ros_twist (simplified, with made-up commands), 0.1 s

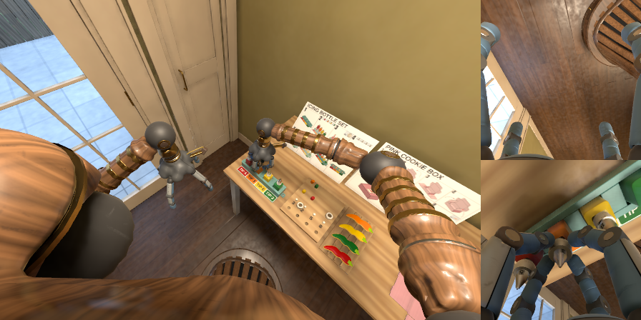R 641 71 109, 0 0 -100, -94 33 0, 32, tips 0 -25 179, 27 0 179, 0 26 180, -27 0 179. L 365 341 268, -1 0 -100, 0 -100 0, 195, tips 0 110 179, 110 0 179, 0 -110 179, -110 0 179. Base. Camera 104 23 935, 53 16 -83, 29 -96 0

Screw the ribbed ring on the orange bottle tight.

right_twist: {linear: {x: 0.000, y: 0.000, z: 0.000}, angular: {x: 0.00, y: 0.00, z: 0.00}}
right_gripper: {position: 0.026}
right_thumb: {thumb_x: 0.000, thumb_y: 0.023, thumb_z: 0.001}
right_index: {index_x: -0.029, index_y: 0.000, index_z: 0.002}
right_middle: {middle_x: 0.000, middle_y: 0.027, middle_z: -0.007}
right_ring: {ring_x: -0.037, ring_y: -0.010, ring_z: 0.003}
left_twist: {linear: {x: 0.000, y: 0.000, z: 0.000}, angular: {x: 0.00, y: 0.00, z: 0.00}}
left_gripper: {position: 0.195}
left_thumb: {thumb_x: 0.000, thumb_y: 0.000, thumb_z: 0.000}
left_index: {index_x: 0.000, index_y: 0.000, index_z: 0.000}
left_middle: {middle_x: 0.000, middle_y: 0.000, middle_z: 0.000}
left_ring: {ring_x: 0.000, ring_y: 0.000, ring_z: 0.000}
cmd_vel: {linear: {x: 0.000, y: 0.000}, angular: {z: 0.00}}
